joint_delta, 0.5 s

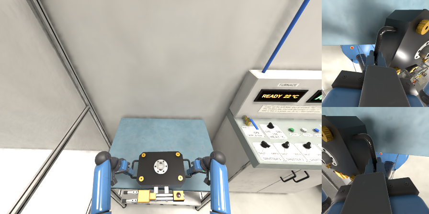R joints 13 -5 106 30 -106 -7, 407 -180 126, 1 48 -88, 2 -88 -48, 12. L joints 13 -4 105 30 -105 -7, 406 182 121, 1 -49 -87, -2 -87 49, 12. Torso joints 845. Base. Head 0 42. Camera 122 1 927, 74 0 -67, 0 -100 0

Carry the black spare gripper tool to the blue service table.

R494536458499510501488 L493536459500510502488 T502 B501502496
